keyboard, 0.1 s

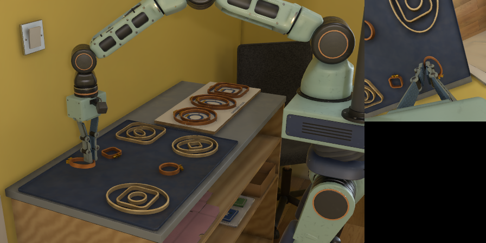R -261 614 1258, -1 100 0, -58 -1 -81, 6. Base. Camera 693, 0 38 93, 100 0 0

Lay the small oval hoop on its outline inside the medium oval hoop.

> d14 r2 w20 e1 x6
